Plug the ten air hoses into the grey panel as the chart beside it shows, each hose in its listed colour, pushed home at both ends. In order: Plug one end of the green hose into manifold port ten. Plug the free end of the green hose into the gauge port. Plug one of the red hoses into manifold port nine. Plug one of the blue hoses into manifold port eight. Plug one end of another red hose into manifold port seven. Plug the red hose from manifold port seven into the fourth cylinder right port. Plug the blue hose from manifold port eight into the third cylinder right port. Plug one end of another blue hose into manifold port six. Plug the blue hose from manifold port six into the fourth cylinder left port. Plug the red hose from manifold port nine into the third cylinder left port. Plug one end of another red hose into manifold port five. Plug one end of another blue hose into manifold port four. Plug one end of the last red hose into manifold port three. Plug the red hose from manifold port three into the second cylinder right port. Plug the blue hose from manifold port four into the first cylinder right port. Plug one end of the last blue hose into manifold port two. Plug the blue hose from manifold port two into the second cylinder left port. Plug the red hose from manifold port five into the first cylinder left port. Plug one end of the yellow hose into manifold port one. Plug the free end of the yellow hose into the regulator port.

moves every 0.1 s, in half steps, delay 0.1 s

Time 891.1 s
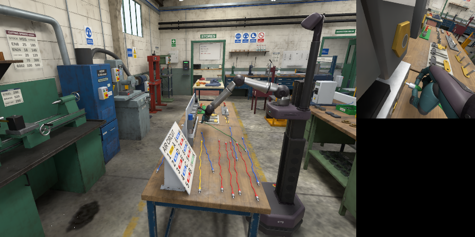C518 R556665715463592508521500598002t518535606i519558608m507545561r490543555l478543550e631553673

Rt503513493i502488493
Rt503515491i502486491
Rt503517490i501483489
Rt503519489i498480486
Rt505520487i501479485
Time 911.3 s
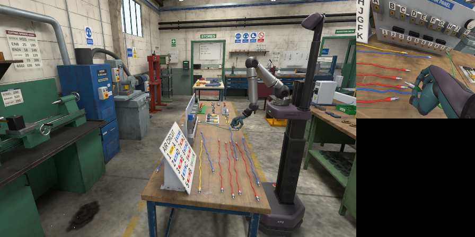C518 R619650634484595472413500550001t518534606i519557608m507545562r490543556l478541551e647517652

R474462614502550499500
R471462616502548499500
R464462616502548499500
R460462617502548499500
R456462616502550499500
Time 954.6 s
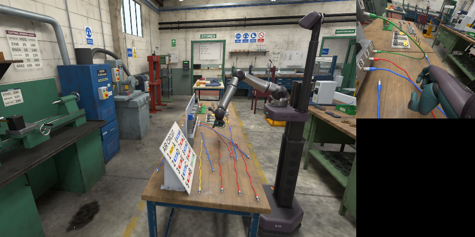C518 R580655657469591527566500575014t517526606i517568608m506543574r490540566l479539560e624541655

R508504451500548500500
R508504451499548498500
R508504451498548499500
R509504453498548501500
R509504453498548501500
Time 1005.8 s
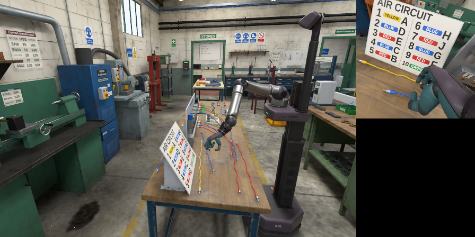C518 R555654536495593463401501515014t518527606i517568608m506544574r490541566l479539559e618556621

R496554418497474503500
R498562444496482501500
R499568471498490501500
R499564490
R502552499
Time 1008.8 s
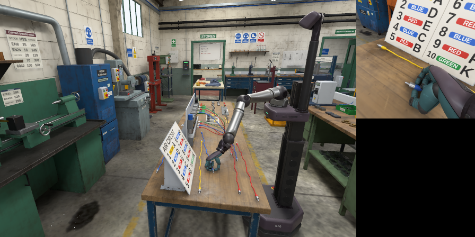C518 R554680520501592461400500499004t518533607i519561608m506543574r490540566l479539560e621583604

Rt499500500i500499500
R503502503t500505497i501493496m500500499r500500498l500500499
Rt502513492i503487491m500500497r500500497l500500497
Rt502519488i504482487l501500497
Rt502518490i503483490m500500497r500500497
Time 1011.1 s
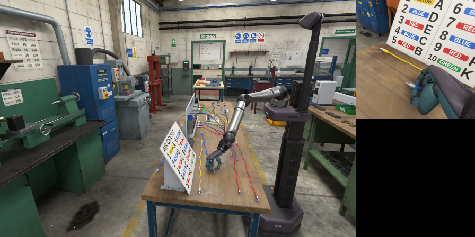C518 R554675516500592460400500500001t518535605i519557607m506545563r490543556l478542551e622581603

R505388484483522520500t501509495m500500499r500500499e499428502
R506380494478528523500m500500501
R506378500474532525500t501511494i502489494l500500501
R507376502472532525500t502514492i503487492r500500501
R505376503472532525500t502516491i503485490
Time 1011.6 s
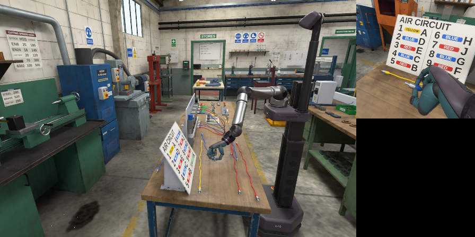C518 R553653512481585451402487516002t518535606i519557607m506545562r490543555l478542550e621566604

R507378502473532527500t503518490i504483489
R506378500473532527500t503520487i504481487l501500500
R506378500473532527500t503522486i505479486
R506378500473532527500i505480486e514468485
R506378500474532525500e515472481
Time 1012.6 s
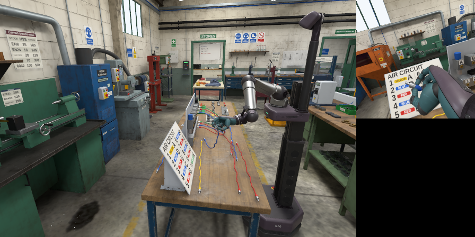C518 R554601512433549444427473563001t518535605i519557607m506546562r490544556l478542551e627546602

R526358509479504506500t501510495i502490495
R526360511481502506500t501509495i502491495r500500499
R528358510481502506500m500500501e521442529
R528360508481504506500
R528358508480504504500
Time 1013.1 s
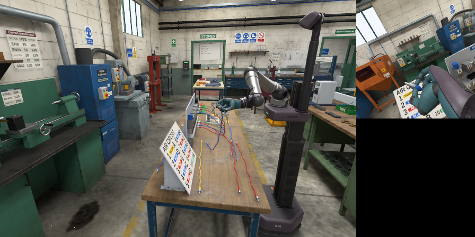C518 R558574513429538441431478569002t518535606i519558608m506546561r490544554l478542550e632532608

R528358508480502504500
R528356508480502504500
R528358508479502506500
R528358508479504506500
R528358508479504506500
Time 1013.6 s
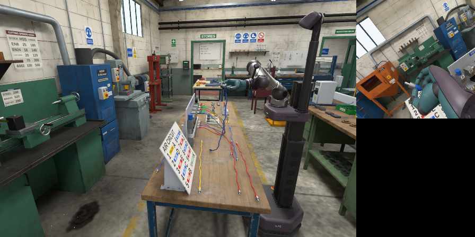C518 R563542514426526437433487573002t518535605i519558608m506546562r490544555l478542550e638521612

R528362510481504506500
R527378519482504503500
R525404528486504502500e520474517
R523450547492506500500i501490494r499500501l501500501e513478529
R518496566496510499500e509480543
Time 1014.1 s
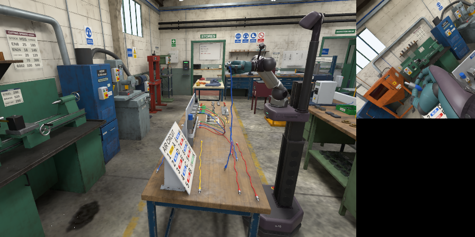C518 R568515517424515437436495576002t518535605i519558608m506546562r490544555l478542550e644513615

R515540583501512498500e508480554
R512568595505514496500t501511495i502489493e507480558
R512586601508516493500t501513494i503487492e505484557
R513592603508518493500t502516492i504485490
R513594603509520489500t502518490i504483489
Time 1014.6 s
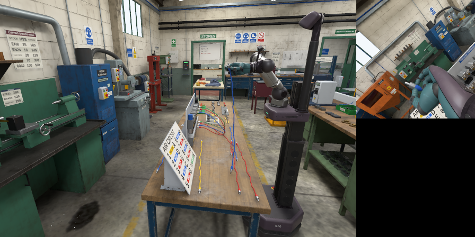C518 R570522533419516443442496581002t518535606i518557607m506546562r489544556l478542551e646508626

R514596600509522489500t503520488i505481487
R514596600510524486500t503522486i505479485
R516596600512526484500
R515596598511526482500
R515596598513526481500
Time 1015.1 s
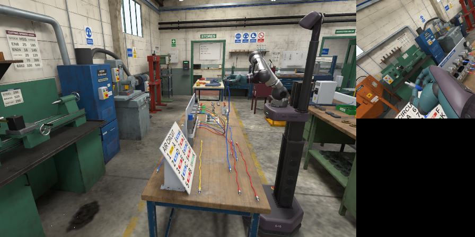C518 R572540553414525456453494588001t518535605i519557607m506546562r489544556l478542551e647507634

R515598598511526482500
R513598598513528481500e478518517
R515598598511528482500
R513598598511528482500
R513596598509526481500
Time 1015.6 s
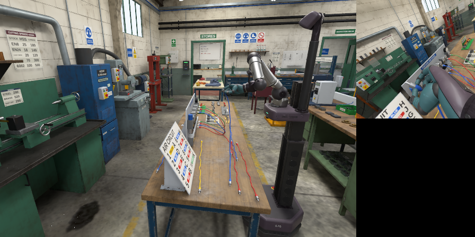C518 R575564575412541477471491595001t518535605i519557607m506546562r489544556l478542551e644509638

R511596599508524477500
R510596600506524473500
R508598600504522472500e474530539
R508598600502522472500e473534542
R508598600501522470500t503520487i505481486e474536546
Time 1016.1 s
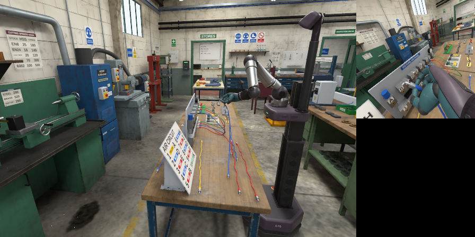C518 R577585596417556495487489598001t518535605i519557607m506546562r489544556l478542551e640514643

R508596600501522470500t502516491i503484490m500500499r500500499l500500499
R506596601501522470500t501512494i502488493r500501498
R503598599499522471500t501509496i502490495r500500499
R501594592498520473500i499490494
R499568565498514480500m500500501r500500501l500500501
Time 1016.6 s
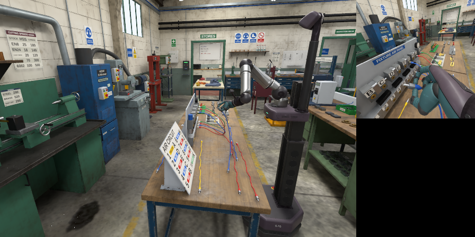C518 R578606618431572508500489599001t517535606i524557607m506546561r490544554l478542550e635521653

R500536535t503513493i501488492r500500501
Rt502515491i503486491
Rt501511494i502490494
Rt501510495i502491495l501500500
hold
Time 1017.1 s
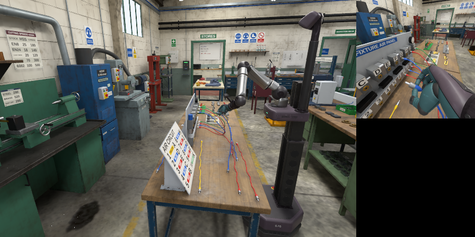C518 R578616626438578511505490599002t518535606i519557607m506546562r490544556l477542551e633525656

hold
R494532529498504492500
R486568557495508485500e484542536
R476600578491510478500e480560550
R471610584489510476500e479568555
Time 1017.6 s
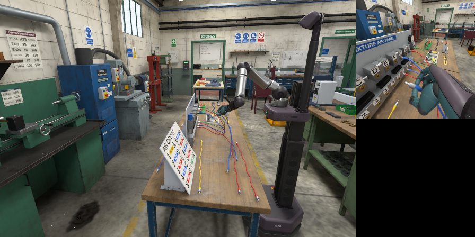C518 R577620629441580512507491599002t518534606i519557607m506546562r490544556l478542551e632527658

R471610582489510476500t502511495i502489494e482568550
R470608580489510476500t502514493i502487492e483570547
R468608579489510476500t502516491i502485490e484574543
R463604576490508480500t502518489i501483488
R457598572491506484500t503520488i503481487
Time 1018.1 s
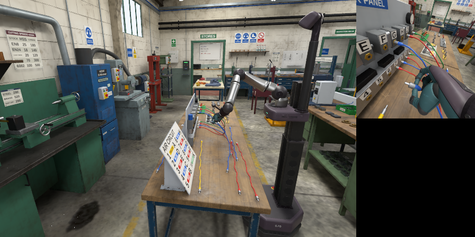C518 R570643646457590509513497599002t518535606i520557607m506546562r490544556l478542551e628542669

R451588565495504489500t503522486i504480485
R444572557496502493500i505480485
R439558546
R441538533
R446524523
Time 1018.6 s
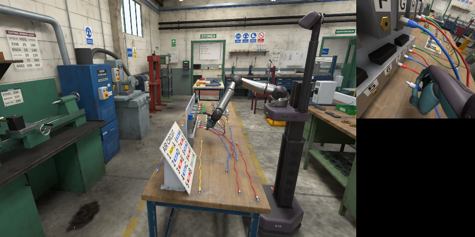C518 R560662659465593506516500599001t519535605i519557607m506546562r490544556l478542551e625556672

R460510512
R473504506t502520488i504481487
R486500502t502516491i504484490m500500499r500500499
Rt501512494i502488493m500500498r500501498l500500499
Rt501509496i502490495m500500499r500500499
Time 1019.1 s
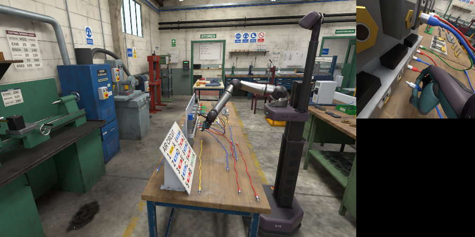C518 R551665662465593506516500599001t519535605i518557607m506546562r490544556l478542551e623562670

Ri500490494
Rm500500501r500500501l501500501
hold
hold
hold
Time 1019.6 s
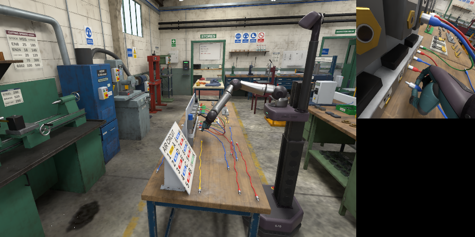C518 R551665662465593506516500599002t519534606i518557607m506546562r490544555l478542550e623562670

hold
R502500499
hold
hold
R498498501500498500500
R494496502500496500500
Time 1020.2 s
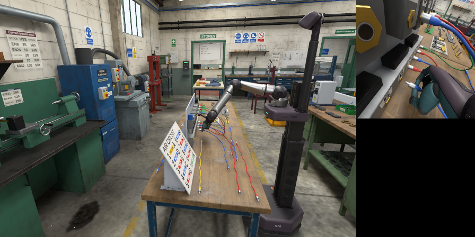C518 R551665661465593506516500599002t519534606i518557607m506546562r490544556l478542551e623562670

R489496504500494500500
R487496504
R487496504501496502500
R488496502
R490494501500498506500
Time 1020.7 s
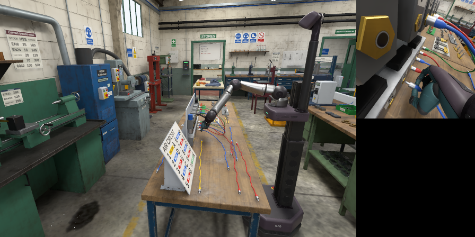C518 R548665662465593505513500599002t519534606i518557607m506546562r490544556l478542551e622562670

R492492500500500508500
R494492502501500510500
R494490502500500508500t501513493i503488492m500499501r500499500
R494492502t501515492i503486491
R496494501501500504500t502517490i504484489
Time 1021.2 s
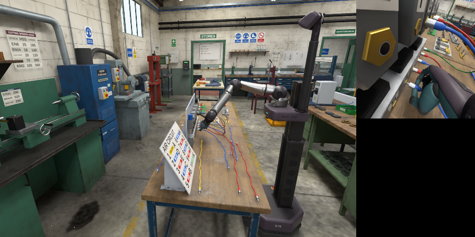C518 R547664662460592505513500599002t519534606i518558608m506545562r490544556l478542551e622562669

Rt502519488i504482487
Rt503521487i505480485
Rt503522486i505479484
hold
R496494499t503523485i505478483
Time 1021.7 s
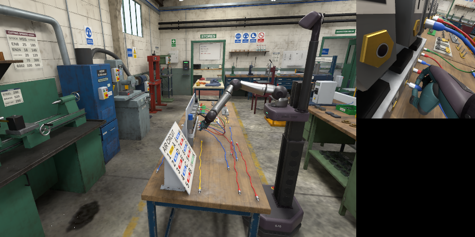C518 R546664662459591505513500599001t518535606i518558608m506545563r490543556l478542551e622562669

R494494500500502500500t503524484i506477482
R489494499
R483494499500504500500
R481494500
R477492499
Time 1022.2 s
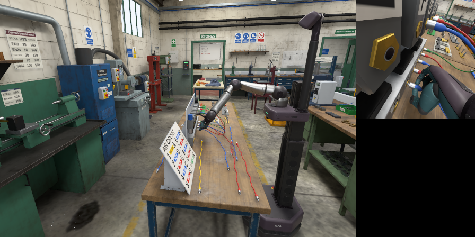C518 R545664662460591506514500599001t518535606i518558608m506545563r490543556l478542551e622563669

R473490500
R473490500
R475490499
hold
hold
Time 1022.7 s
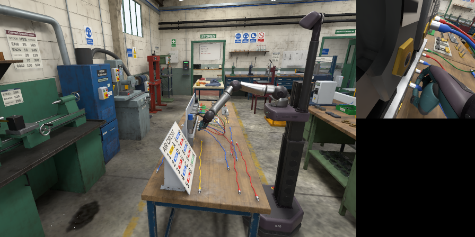C518 R544664662460591507516500599000t517536606i518558608m506545563r490543556l478542551e621564667

R481490500
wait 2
R489492499
R498494499
R504496499
R510498499501498502500
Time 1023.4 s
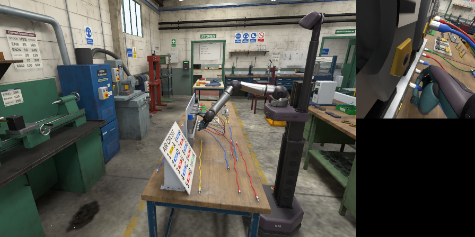C518 R544664662459591506516500599000t517536606i518558608m506545563r490543556l478542551e621564667

R510498499
R510498497
hold
hold
R504498499t501518489i504481487
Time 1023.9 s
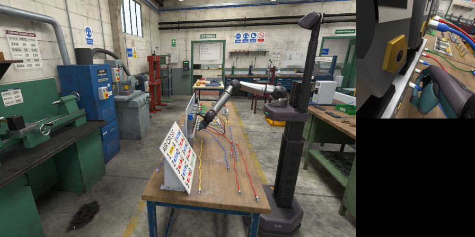C518 R544664662459591506515500599001t519536606i518558608m506545563r490543556l478542551e622563668

R502498499t500507496i501493496
Rt500499500i500501500
R502496499t500497500i500503500
R504492501t500495500i499504500
R508486500t499490501i499509499m500499505r500498504l500498503
R518474499t499493501i499509499m500498507r500499504e509484514
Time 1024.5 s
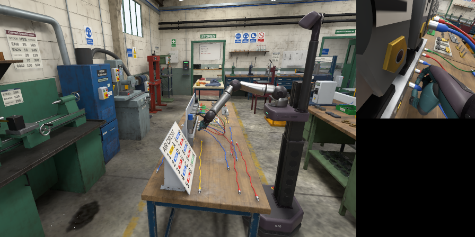C518 R544664662459591506515500599004t518533606i518561609m506545563r490543556l478542551e622563668

R532466496t499496500i499505499m500498507r500498507l501498506
R551458489500498500500i500501500m500500506l500500504
R566456478500496500500i500498500m500501504r500500504l500500502
R573462457499488498500m500501503r500500502l500500502
R568472435499480498500r500500502
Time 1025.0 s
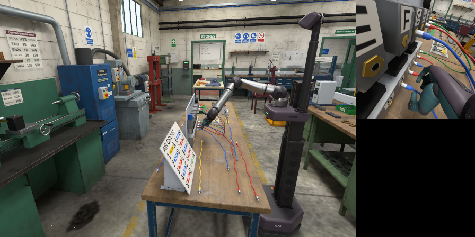C518 R551657660459591506514500599015t517526606i517569608m506543572r490541563l478540557e625556672

R554484410499470498500t500501500
R539492390499462498500r500500501l500500501
R529498376499456498500
R525500369501454498500e483498457
R525502369501452498500
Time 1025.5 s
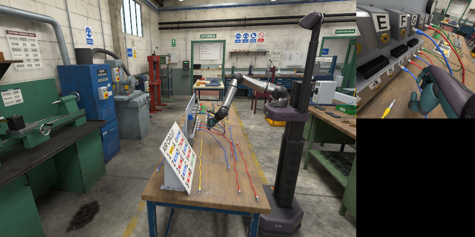C518 R561654644459591498496500600014t517526606i517567608m506543574r490541565l478540558e625548668

R525504369501452498500l501499501
R523504370499452498500
R523504370499452498500
R523504370499452498500
R525504369499452498500e485510444
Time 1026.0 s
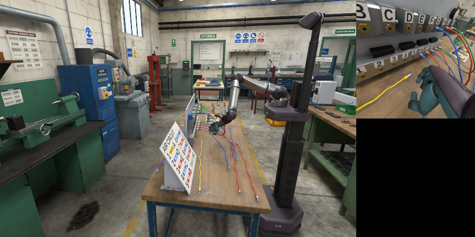C518 R566655614464592485460500591014t517527606i517567608m506543574r490541566l479539560e622548657

R522504368501454498500e485514444
R522504368501454498500e487516443
R523502370502452499500e488516441
R523502370500452500500
R523502370500452500500
